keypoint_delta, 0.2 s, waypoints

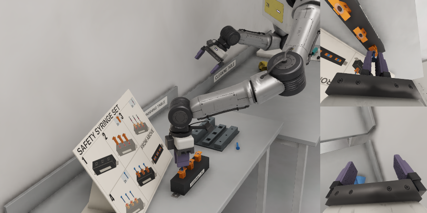R 181 686 1879, -66 74 -7, -64 -52 56, 94. L 32 733 1126, 0 100 0, 26 0 -97, 13. Base. Camera 837, -2 43 90, 100 5 0

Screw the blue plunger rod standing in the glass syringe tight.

L500500500504500486496500515 B500500500
